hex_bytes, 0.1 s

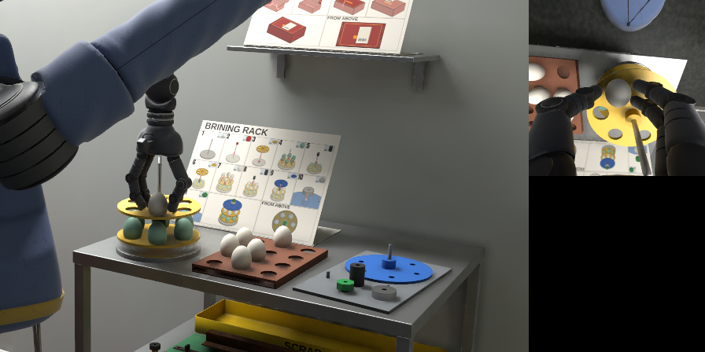R -222 421 1759, 0 100 0, -90 -1 44, 49, tips 0 -36 176, 15 35 178, -15 35 178. Base. Camera 1358, 1 20 98, 100 -4 0

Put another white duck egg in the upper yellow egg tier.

8037F97A1800800800ACF800800800800800800800800800800800800
